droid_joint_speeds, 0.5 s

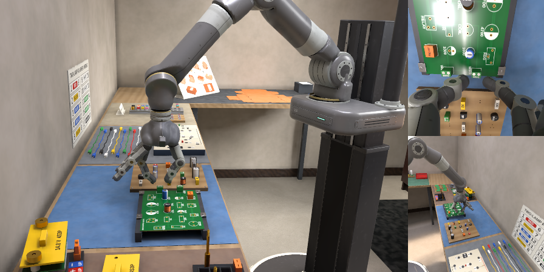R joints 0 48 -1 88 -13 50 5, 674 -13 69, 0 0 -100, 94 -34 0, 22, tips 0 -24 176, 30 124 158, 0 22 178, -30 122 159. Torso joints 803. Base. Camera 1043 994 518, -43 -85 -29, -90 44 3

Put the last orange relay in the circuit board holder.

[0.29, -0.15, 0.02, 0.28, 0.05, -0.19, -0.22, 0.87, 0.000, -0.002, 0.002, 0.000, 0.000, 0.000, 0.000, 0.002, 0.002, 0.000, -0.002, 0.003, 0.000, 0.000, 0.000, 0.000]
